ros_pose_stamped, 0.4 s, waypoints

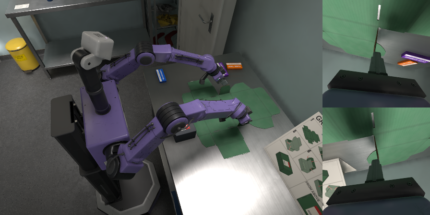R 720 -150 989, 62 9 -78, -2 100 10, 0. L 732 112 989, 60 -15 -79, 12 99 -9, 0. Base. Camera 135 -602 1891, 17 58 -80, 95 -30 -2
right_pose: {position: {x: 0.7195, y: -0.1499, z: 0.9888}, orientation: {x: 0.007, y: 0.944, z: 0.049, w: 0.326}}
right_gripper: {position: 0.0000}
left_pose: {position: {x: 0.7316, y: 0.1120, z: 0.9890}, orientation: {x: 0.040, y: 0.944, z: -0.064, w: 0.321}}
left_gripper: {position: 0.0000}
base: {forward: 0.0000, left: 0.0000, turn_left: 0.000}

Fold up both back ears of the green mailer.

right_pose: {position: {x: 0.7254, y: -0.1009, z: 0.9503}, orientation: {x: -0.037, y: 0.933, z: 0.169, w: 0.316}}
left_pose: {position: {x: 0.7324, y: 0.0625, z: 0.9516}, orientation: {x: 0.080, y: 0.930, z: -0.189, w: 0.304}}
base: {forward: -0.0001, left: 0.0000, turn_left: 0.000}
